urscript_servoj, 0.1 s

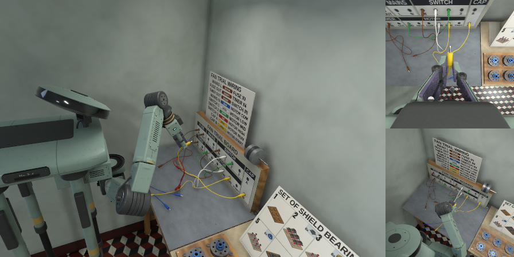R joints 85 112 -27 110 -62 112 -134, 534 -110 353, 49 0 -87, -1 -100 -1, 11. Torso joints 529. Base. Camera 185 -874 867, 40 79 -46, 90 -42 7
servoj([1.4878, 1.9506, -0.4755, 1.9142, -1.0755, 1.9610, -2.3356])
rq_move(232)
set_torso([0.529])
set_base([0.000, 0.000, 0.0000])

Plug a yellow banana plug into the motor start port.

servoj([1.6092, 1.9419, -0.4542, 1.8931, -1.0960, 1.9168, -2.4358])
rq_move(255)
set_base([0.000, 0.000, 0.0001])
